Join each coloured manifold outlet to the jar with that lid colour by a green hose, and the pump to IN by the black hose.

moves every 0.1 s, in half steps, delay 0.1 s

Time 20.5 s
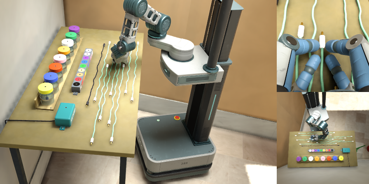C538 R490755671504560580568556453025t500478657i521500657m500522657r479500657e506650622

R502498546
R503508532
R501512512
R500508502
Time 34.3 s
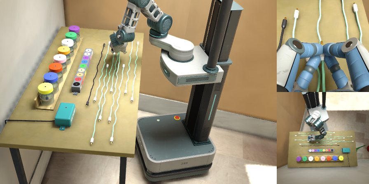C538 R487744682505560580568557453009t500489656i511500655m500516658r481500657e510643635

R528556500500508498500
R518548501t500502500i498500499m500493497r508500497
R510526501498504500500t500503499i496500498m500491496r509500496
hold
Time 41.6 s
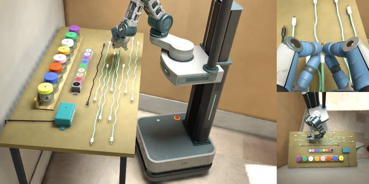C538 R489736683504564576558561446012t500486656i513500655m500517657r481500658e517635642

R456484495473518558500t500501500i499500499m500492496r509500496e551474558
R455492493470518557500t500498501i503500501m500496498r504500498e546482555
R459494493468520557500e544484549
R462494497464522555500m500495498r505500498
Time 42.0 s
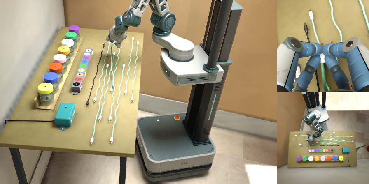C538 R479732682483575564523566428011t500487655i512500654m500517657r481500657e528629654

R461496495462524551500t500502499i496500498m500491495r510500495
R461498495460526547500r511500495
R461498495457526545500m500491496
R460500497455528544500
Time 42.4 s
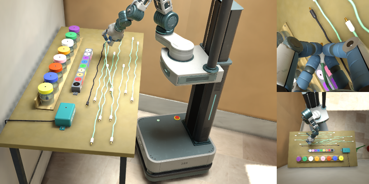C538 R470732681464580548487547413010t500487655i511500654m500516656r481500657e536627663

R458502497455528540500t500498501i503500502m500497499r505500498
R458504499453530536500
R456506499449530534500i502500501m500496498
R452508500446532530500t500503499i496500498m500491496r510500496
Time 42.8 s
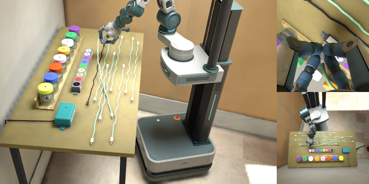C538 R461732680448579532459510409012t500486656i513500655m500517657r481500657e539627669

R446512502446532526500
R438520503445532520500
R438526505449528516500t500501500i499500499m500492496
R452534504467518511500i499500500m500493497r509500496
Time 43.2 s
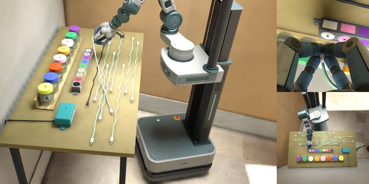C538 R450734679438577515441468426010t500488655i511500654m500516657r481500657e535629674

R470536502484510505500t500501499i497500499m500491496r511500495
R486524499494502500500t500502499
hold
Rm500491496
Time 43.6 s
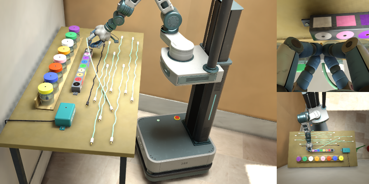C538 R442741680436576509437454438009t500488655i510500654m500516657r481500657e527633676

hold
hold
hold
R500504498492500505500
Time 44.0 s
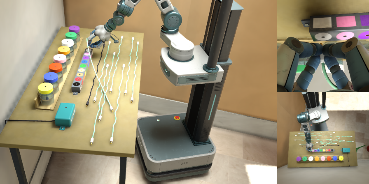C538 R442741680436576508437454438009t500488655i510500654m500516657r481500657e527633676

R500510496487500507500
R502514500488500505500
R502514500
R500512500e500510504
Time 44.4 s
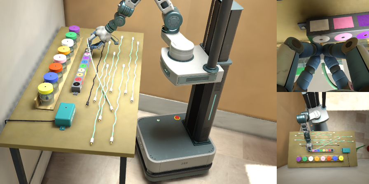C538 R442743679433574504439447441009t500488655i510500654m500516657r481500657e526634678

R500510498e496512500
R502510500
R500510498
R500508500
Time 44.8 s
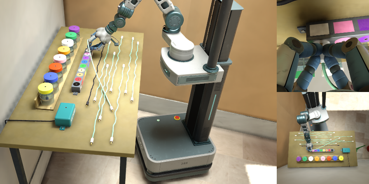C538 R442745679433574503439447441009t500488655i510500654m500516657r481500657e525636678

hold
hold
hold
hold
R500508500
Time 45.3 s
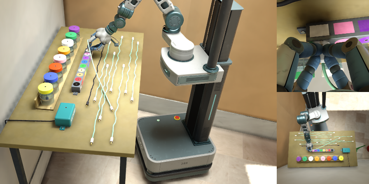C538 R442745679433574503439447441009t500488655i510500654m500516657r481500657e525636678

R500512502t500505498i493500496m500486493r516500493
R500516502t500508496i488500493m500481490r521500489
R500516502m500481489r521500489
R502514500t500507496r521500489
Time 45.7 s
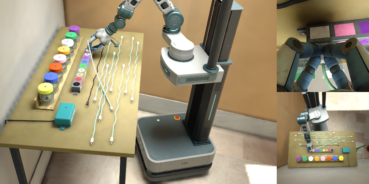C538 R442746679432574503439447441007t500489655i509500654m500515657r482500657e524637678

R502514500
hold
hold
hold
hold
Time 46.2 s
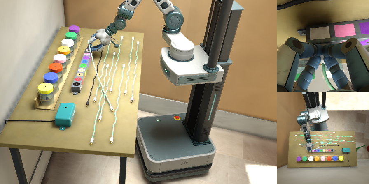C538 R442747679432573503440447441006t500490654i509500654m500515656r482500657e524637678

R498506500t500505497i491500494m500484491r519500490
R494494500500500496500t500498500i500500499m500494497r507500496
R492488501503500488500t500489502i511500503m500506501r496500500
R488484501506500477500t500487503i515500504m500511502r491500502
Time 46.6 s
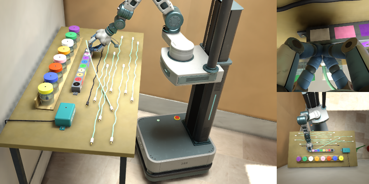C538 R442747679433575503438448441006t500489655i509500654m500513656r485500656e523637678

R484482501508500471500m500513502r489500502
R486484503508500471500t500495501m500511502
R492490503505500482500m500507501
Rr499500500
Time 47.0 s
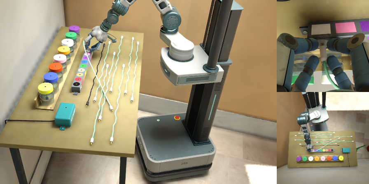C538 R440744680448585507431462439030t500476657i523500657m500525657r475500657e522635677

Rr501500500
hold
Rm500499500
hold
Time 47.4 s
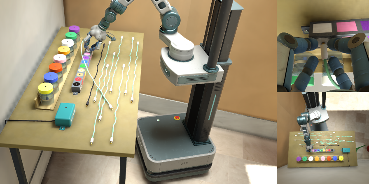C538 R440744680450586507429465439034t500475657i524500658m500528658r475500657e522635677

hold
Rm500498500
Rt500507500i493500500m500492500r507500500
R500502498t500512500i488500500m500487500r512500500
R498506498500500498500t500509500i492500500m500490500r509500500
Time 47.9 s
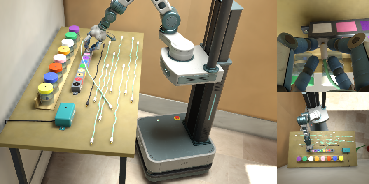C538 R440744680450586507429465439029t500477657i523500658m500525658r477500658e522635677

R500508500t500508496i487500494m500485493r513500494
R502512502t500518490i472500483m500469481r529500482
R504514504t500524484i463500472m500457469r541500470
R506518506t500523485i466500473m500457467r541500468
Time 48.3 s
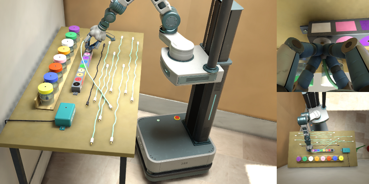C538 R439744680450586507430464439009t500490654i509500654m500518658r484500657e521635677

R506522506t500522484i466500472m500456466r541500467
R508526503r541500467
R508530503
R508534503
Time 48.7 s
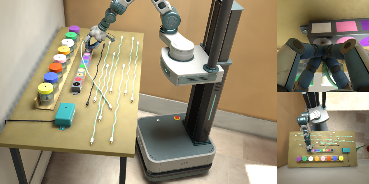C538 R439745680449586507430463438007t500491654i508500654m500517658r485500657e521636677

R506538504
R508542503
R508542503
hold
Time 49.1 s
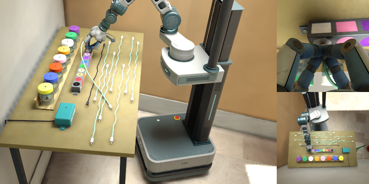C538 R439745680447585507431462439007t500491654i508500654m500517658r485500657e520636677

hold
R508524505
R509508507
R504506506
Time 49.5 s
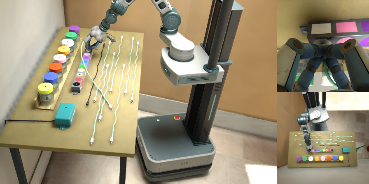C538 R440746680448585507430463439007t500491654i508500654m500517658r485500657e521636677

R504512506
R504520504
R504526504
R506532504
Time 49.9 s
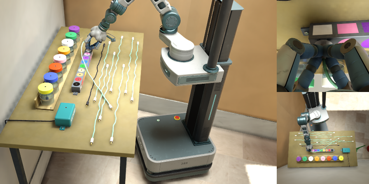C538 R440745680449586507430464439007t500491654i508500654m500517658r486500657e521636677

R506538504
hold
R506538504
hold
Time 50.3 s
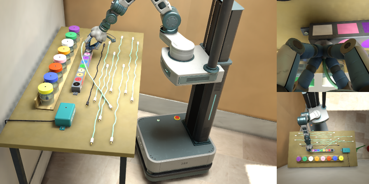C538 R440746680448585507431462439007t500491654i508500654m500517658r486500657e520636677

hold
R504518504
R504502504
R504494504
R504490504
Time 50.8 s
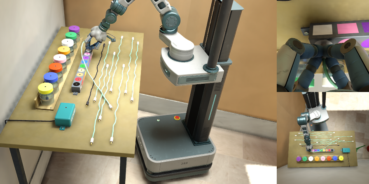C538 R440745680449586507430464439007t500491654i508500654m500517658r486500657e521636677

R504494504
R502500504
Rr540500468
hold
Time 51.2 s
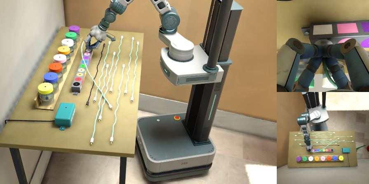C538 R440745680451587507430465438006t500491654i508500654m500516658r486500656e521635677

Rt500521485
hold
Rm500458467
R502500502500500500500t500518487i470500476m500461471r536500472
R498500500t500505496i487500490m500478486r519500487
R506492498t500490502i508500501m500500497r497500498
R522478498t500485504i516500504m500508500r489500501
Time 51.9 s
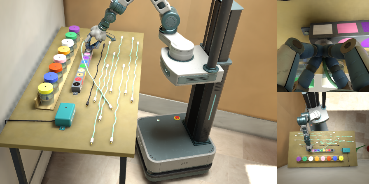C538 R440745680451587507430465438009t500490654i509500654m500517658r486500656e521635677

R550462492496502498500m500509500r488500501
R576448478488506499500t500493502m500509501r491500502
R584450447478510496500m500503501r497500501
R578462416467512493500i502500500
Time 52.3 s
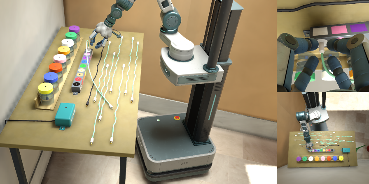C538 R451736677451587503428461443031t500476658i523500658m500526657r475500657e531630678

R562478391461516487500m500499500
R545486378456520481500e521496492
R532490371452522476500
R524492370449522470500m500499500
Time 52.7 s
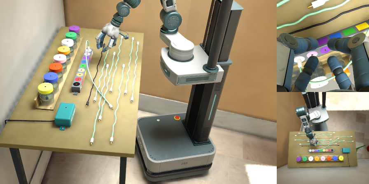C538 R463732654458590484418455464031t500476658i524500658m500525658r475500658e543625677

R518496368451524464500
R514500369455524457500
R512500371456522453500
R510502375460520449500
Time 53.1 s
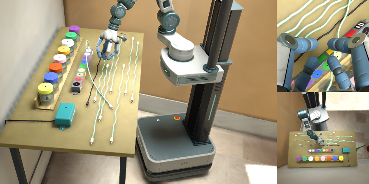C538 R467731627477589460404471492030t500476658i525500658m500525658r475500658e535627673

R510506375464518447500
R512510375467518442500
R512514373471516440500e394554448
R512518371473512440500e389568441
